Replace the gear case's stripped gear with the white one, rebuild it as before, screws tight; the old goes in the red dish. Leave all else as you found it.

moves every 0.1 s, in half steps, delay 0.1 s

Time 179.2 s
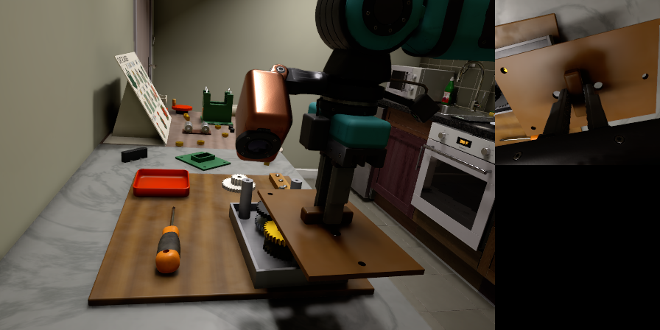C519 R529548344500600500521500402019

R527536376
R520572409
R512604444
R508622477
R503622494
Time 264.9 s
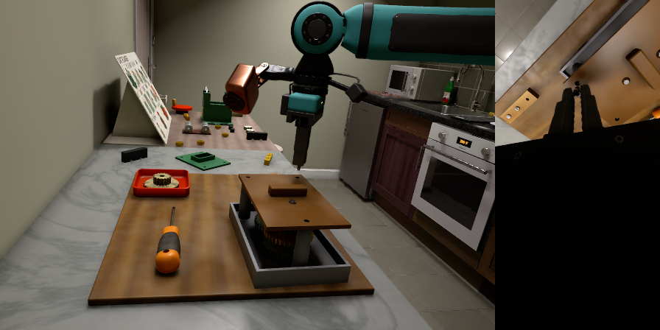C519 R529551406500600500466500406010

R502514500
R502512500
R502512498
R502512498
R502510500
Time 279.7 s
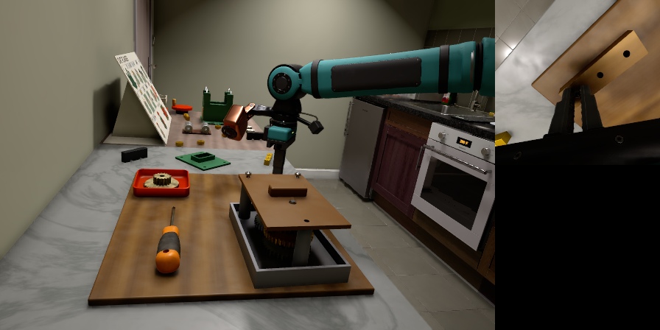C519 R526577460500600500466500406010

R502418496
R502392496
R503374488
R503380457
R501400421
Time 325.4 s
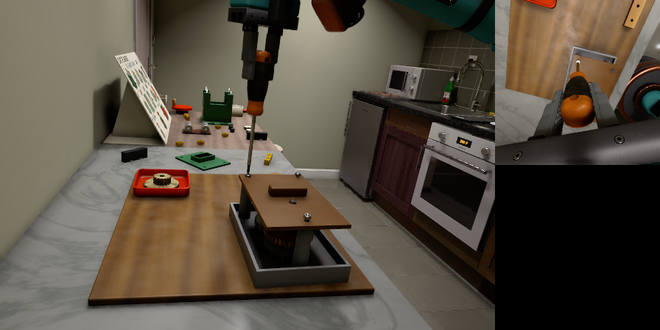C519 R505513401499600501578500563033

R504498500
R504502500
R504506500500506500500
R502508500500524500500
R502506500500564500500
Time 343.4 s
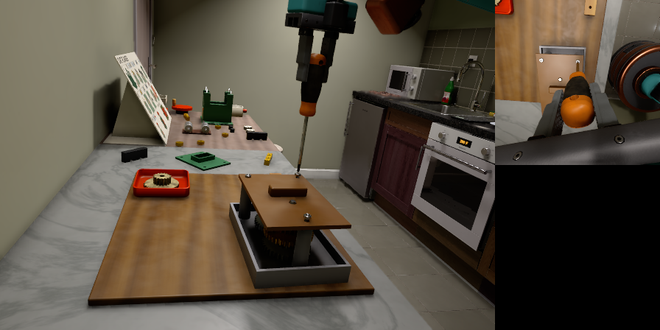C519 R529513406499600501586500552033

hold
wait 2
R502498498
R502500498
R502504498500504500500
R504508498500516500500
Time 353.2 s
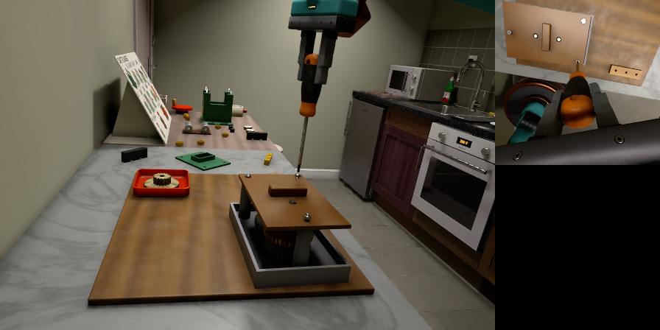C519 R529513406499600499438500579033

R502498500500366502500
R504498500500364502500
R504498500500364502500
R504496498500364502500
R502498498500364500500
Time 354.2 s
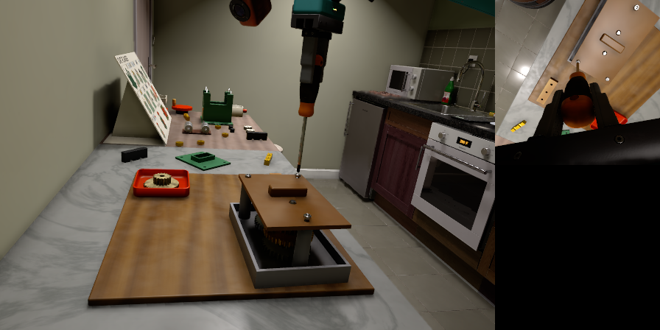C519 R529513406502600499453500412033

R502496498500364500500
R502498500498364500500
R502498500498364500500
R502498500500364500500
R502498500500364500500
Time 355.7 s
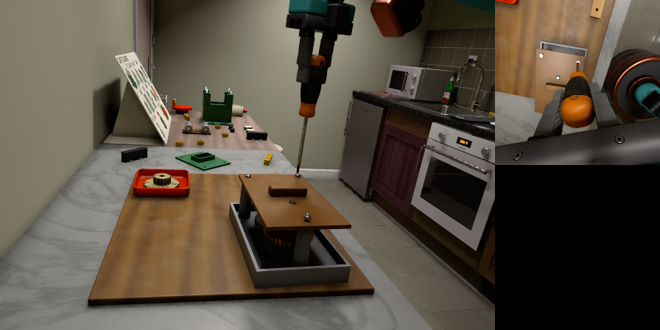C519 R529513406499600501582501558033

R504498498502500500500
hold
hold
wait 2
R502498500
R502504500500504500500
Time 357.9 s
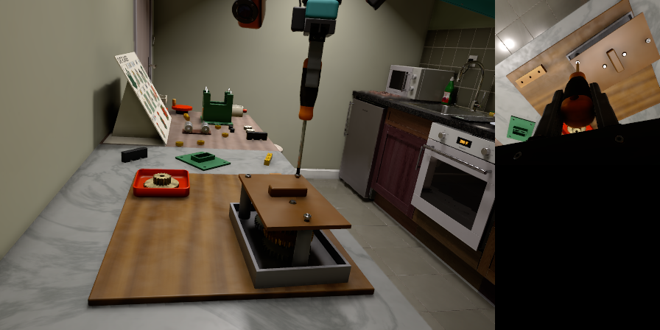C519 R529515406502600499476499403033

R500502498500642500500
R500502498500642500500
R500502498500642500500
R502502498502642500500
R500502498502642500500
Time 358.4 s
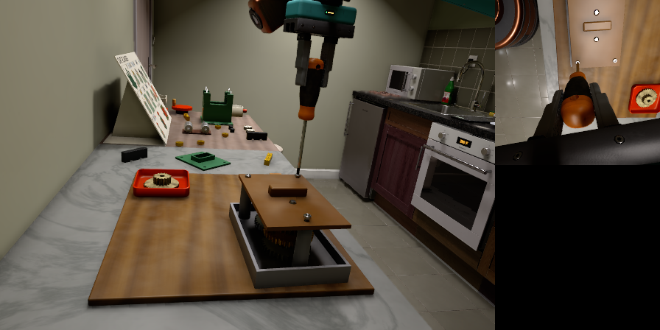C519 R529515406500600498404499472033

R500502500500642500500
R500502500500644500500
R502502500500644500500
R502500500500638500500
R502494500500600500500
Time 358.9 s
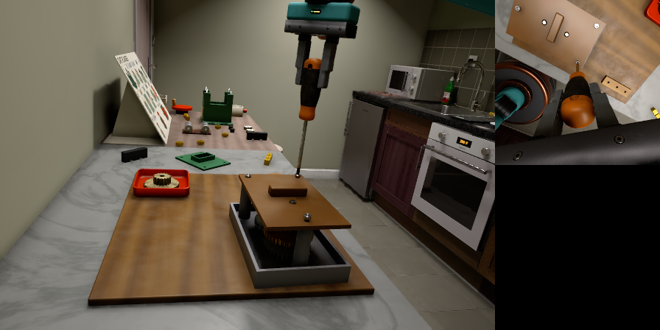C519 R529515406498600499428500569033

R500484500500550500500
R502482498500480500500
R502484498502422500500
R504494498500382500500
R502498500500368500500
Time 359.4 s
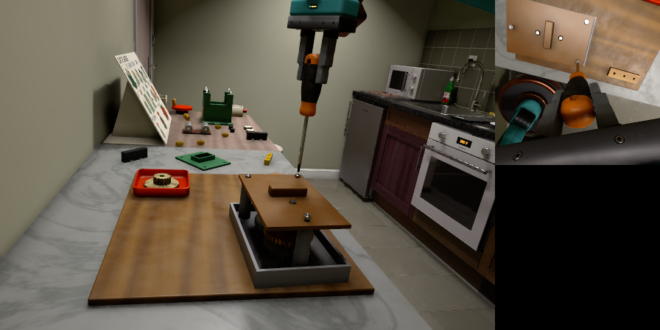C519 R529513406499600499432500573033

R502498500500364502500
R504496500500364502500
R504496498500364502500
R504498498500364502500
R502498498500364500500
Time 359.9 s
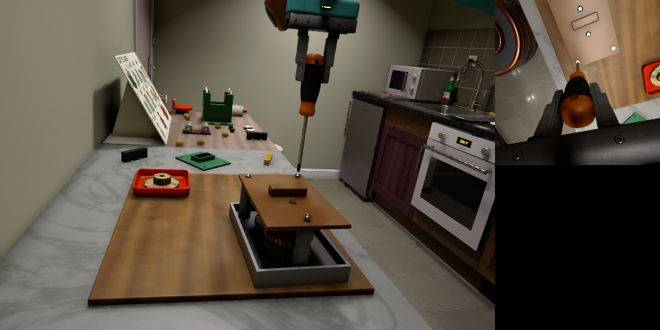C519 R529513406500600498402500482033

R502498500500364500500
R502498500500364500500
R502498500500364502500
R502498498500364502500
R502496498500364502500
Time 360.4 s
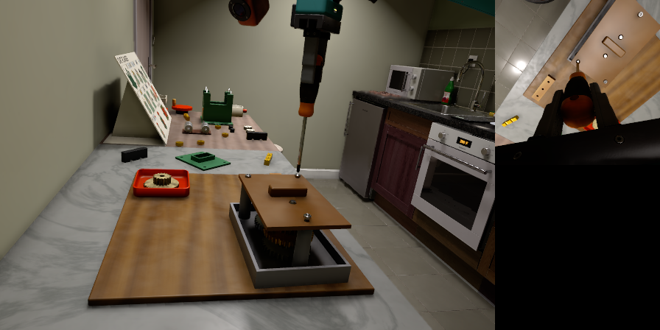C519 R529513406502600499462500408033

R502498500500364500500
R502498500500364498500
R504498500500364498500
R502498500500364500500
R502496500500364500500
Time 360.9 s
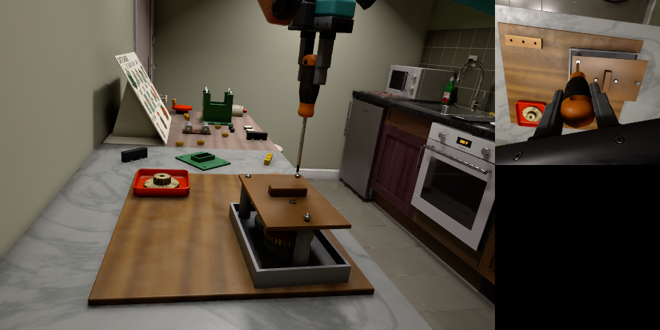C519 R529513406501600501557500418033

R502496500500364500500
R502498500500362498500
R502498498500362498500
R502498498500364500500
R502498498500366500500
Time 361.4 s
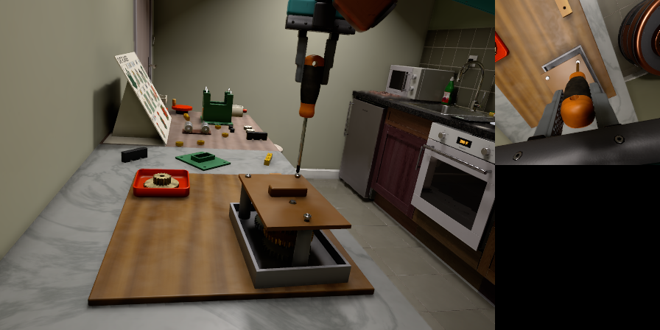C519 R529513406500600501600500505033

R502498500500396500500
R502496500502438500500
hold
hold
hold
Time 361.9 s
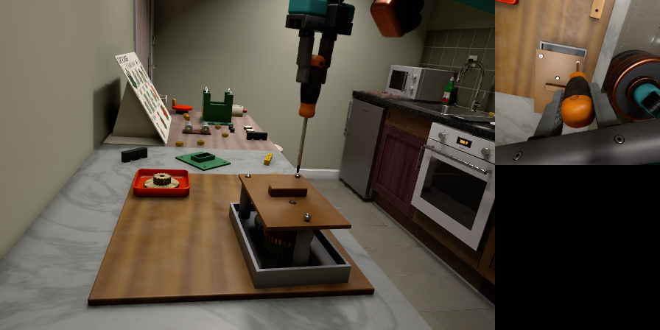C519 R529513406499600502581500558033

hold
R504500500
R504504500
R504508498500504500500
R504510498500516500500
R502506498500556500500
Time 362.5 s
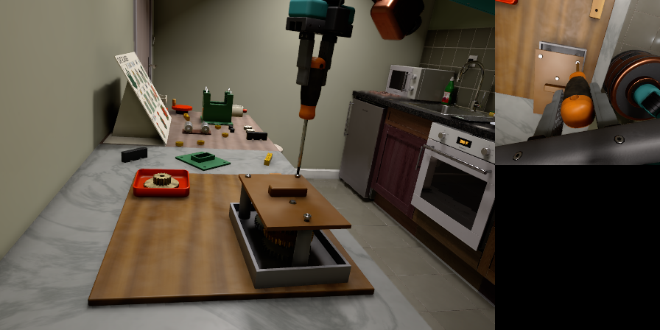C519 R529514406499600502582500557033

R502502500500598500500
R502502500500628500500
R502502500500638500500
R504502500500642500500
R502502500500642500500
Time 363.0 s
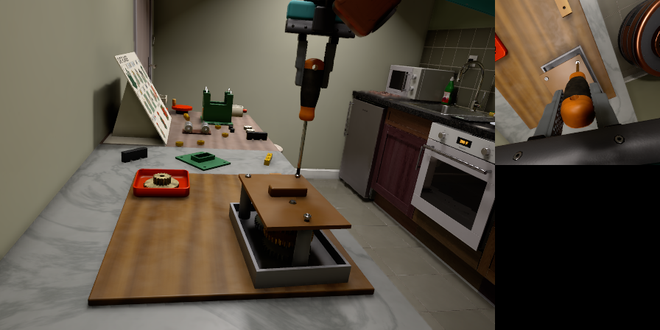C519 R529515406500600502599500486033

R502502500500642500500
R502502500500642500500
R504502500500644500500
R504502498500644500500
R502502498500644500500
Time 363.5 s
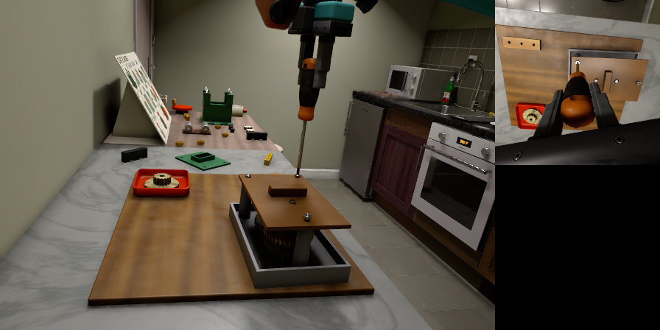C519 R529515406502600500537499407033

R502502498500642500500
R502502498500642498500
R502502498500642500500
R502502498500644500500
R502502498500644500500
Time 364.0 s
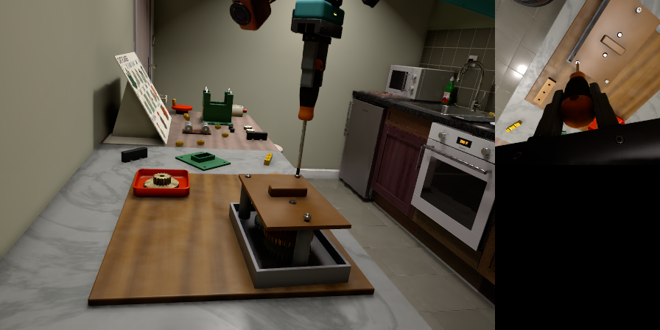C519 R529515406501600498439499421033

R500502498500644498500
R500502498500642498500
R500504498500642498500
R502504498500642500500
R502504498500644500500
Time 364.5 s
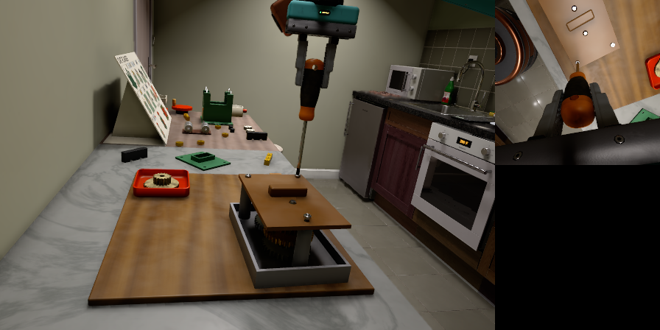C519 R529515406499600498401499513033

R500504500500644498500
R500502500500638498500
R500494500500600498500
R502486500500550500500
R502484500500480500500
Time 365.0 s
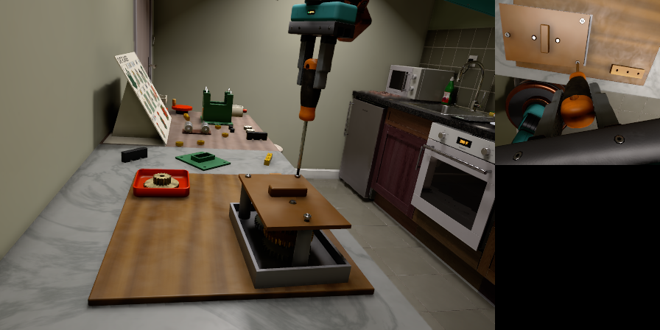C519 R529515406498600499451500587033

R504486500500422502500
R504492498500384500500
R502496498500368500500
R502498498500364502500
R502498500500364502500
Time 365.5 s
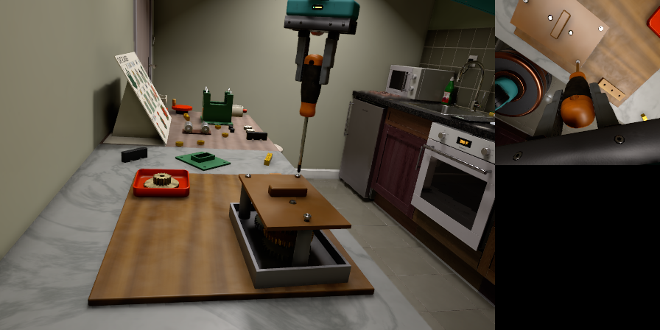C519 R529513406499600498409500541033

R504498500500364502500
R504496500500364502500
R502498498500364500500
R502498498500364500500
R502498498500364500500
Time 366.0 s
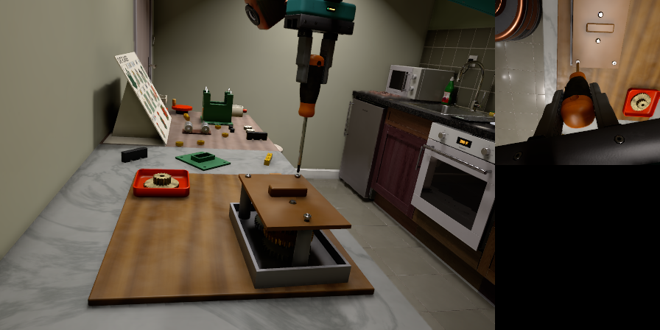C519 R529513406501600498416500445033

R502498500500364502500
R502496500500364502500
R502498500498364500500
R502498498500364500500
R502498498500364500500
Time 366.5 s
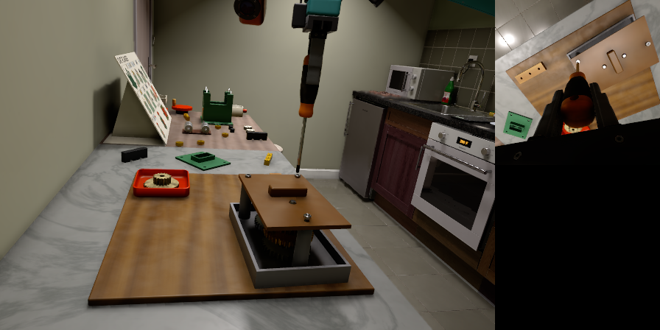C519 R529513406502600500501500400033

R502496498500364500500
R504496500500364500500
R502498500500362500500
R502498500500362500500
R502498500500364500500
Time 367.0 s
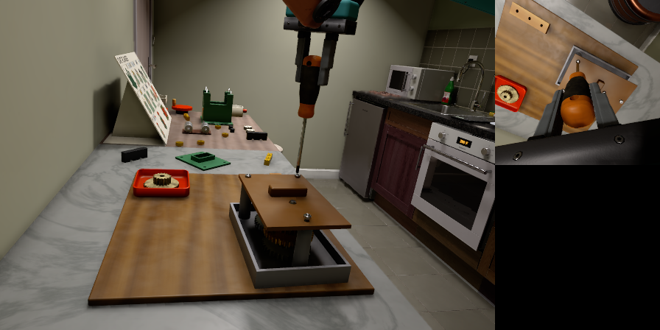C519 R529514406500600501585500447033

R502498500500364498500
R502498500502364500500
R502498498502364500500
R504496498502396500500
R504496498500438500500
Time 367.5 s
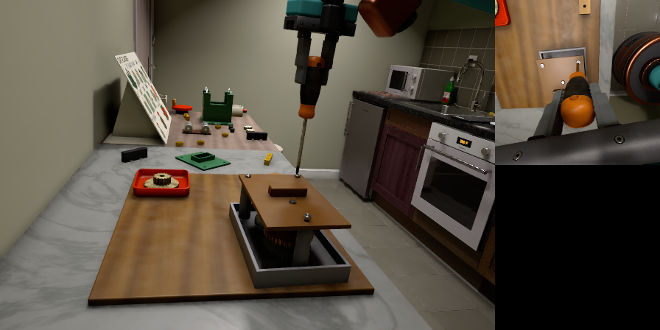C519 R529514406499600502590500543033

hold
R502498500500494500500
hold
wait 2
R502500500
R502504500500504500500
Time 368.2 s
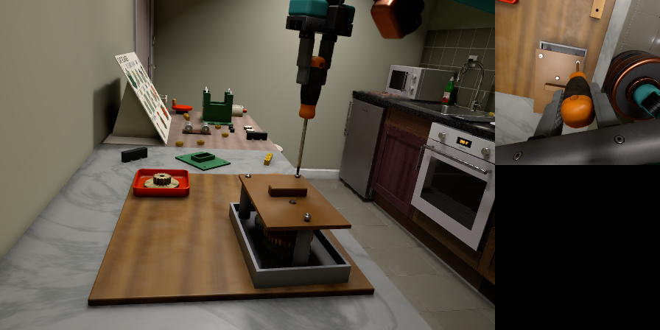C519 R529514406499600501581500558033

R502508500500518500500
R504506498500556500500
R502504498500596500500
R502502498500626500500
R502502500500638500500
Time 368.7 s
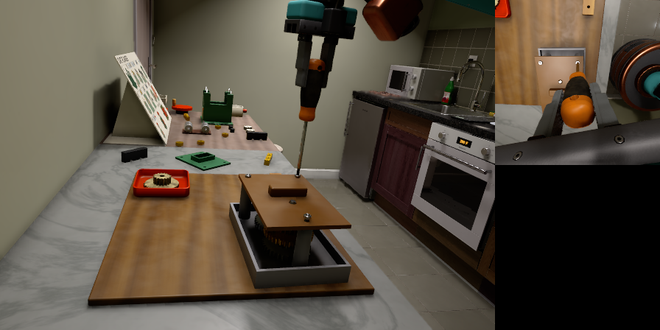C519 R529515406499600502594500535033

R502502500500642500500
R502502500500642502500
R502502500500642500500
R502502500500642500500
R502502500500644500500
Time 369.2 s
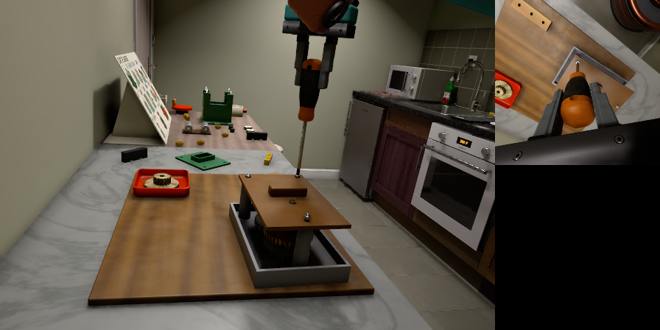C519 R529515406502600501579500438033

R502502500500644502500
R502502498500642502500
R502502498502642500500
R502502498502642500500
R502502498500642500500
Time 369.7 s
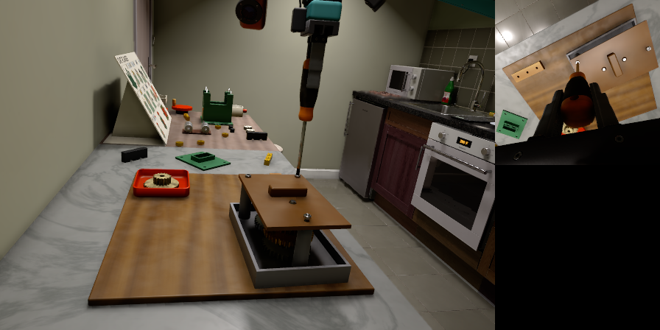C519 R529515406502600499486499401033

R502502500500642500500
R502502500500642500500
R500502498500642500500
R502502498502642500500
R500502498502642500500
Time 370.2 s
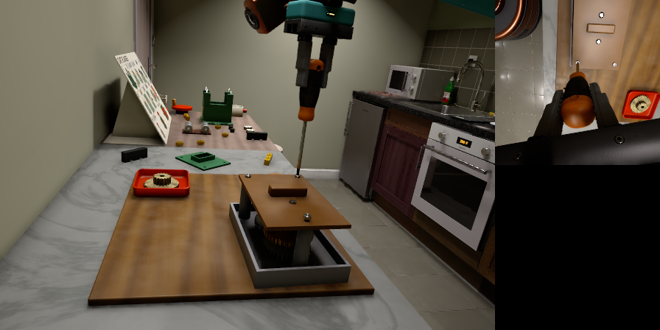C519 R529515406500600497407499462033

R500502500500644500500
R500502500500644500500
R502502500500644500500
R502502500500636500500
R502494500500600500500
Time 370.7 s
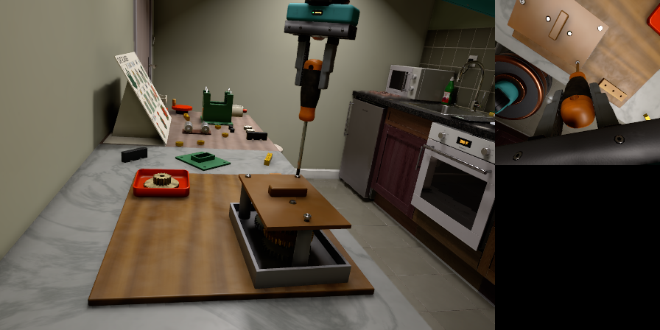C519 R529515406498600498421500561033

R500484500500550500500
R500482500500480500500
R502486498500422500500
R504494498500382500500
R504498498502368500500
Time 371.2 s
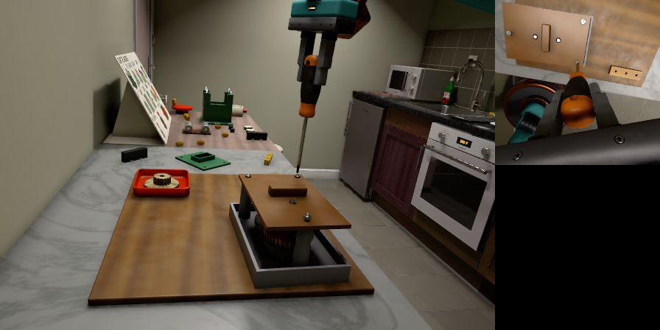C519 R529513406498600499439500579033

R502498500502364502500
R502496500500364502500
R502496500500364500500
R504498500500364500500
R504498498500364500500
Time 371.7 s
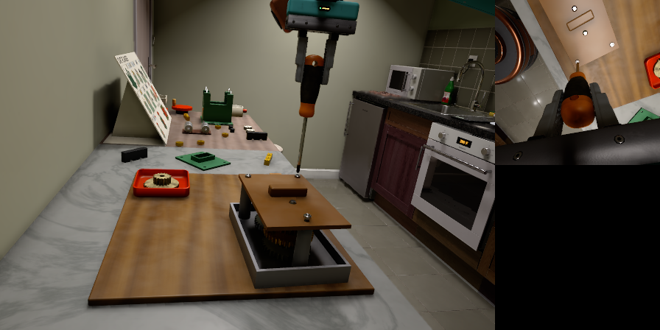C519 R529513406500600498400500492033

R504498498500364502500
R502498498500364502500
R502498500500364502500
R502498500500364500500
R502496500500364500500
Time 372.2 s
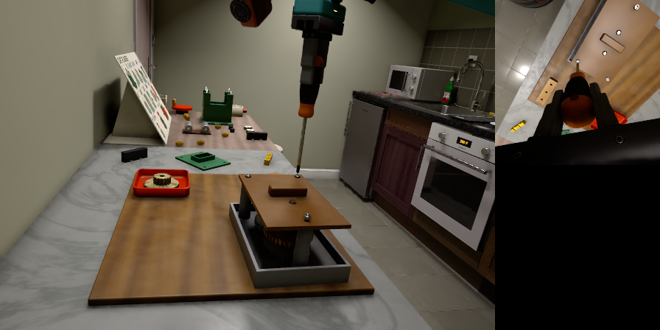C519 R529514406501600499453500412033

R502496498500364500500
R502496498498364500500
R502498498500364498500
R502498500500364498500
R502498500500364500500
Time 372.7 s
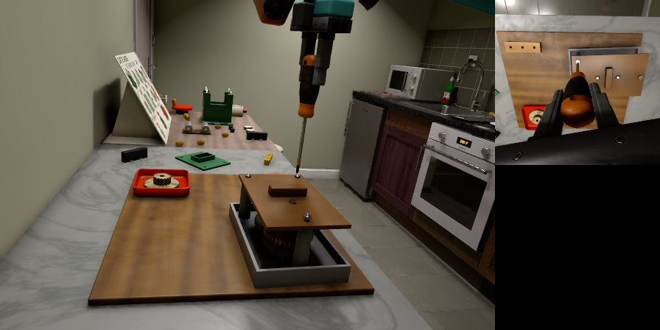C519 R529513406501600501549500413033

R502498500500364500500
R504498500500362500500
R502498500500362500500
R502498500500364500500
R502498500502366500500
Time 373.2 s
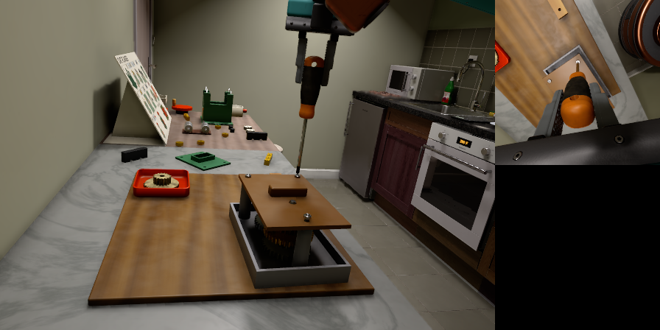C519 R529514406500600502600500495033

R502498498502396500500
R504496498502438500500
hold
hold
hold
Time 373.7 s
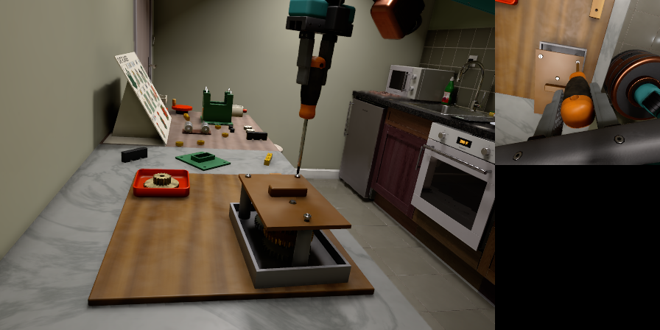C519 R529514406499600502582500558033

hold
R502498498
R502502498
R502506500500504500500
R502510500500516500500
R502508500500554500500
R502504500500596500500
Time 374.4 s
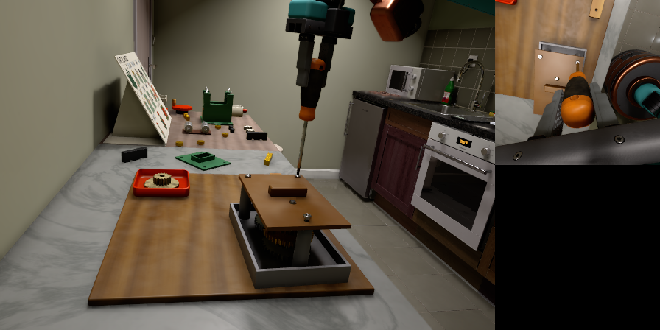C519 R529515406499600502583500556033

R502504500500626500500
R500504500500638500500
R502504500500640500500
R502504500500642500500
R502504500500642500500
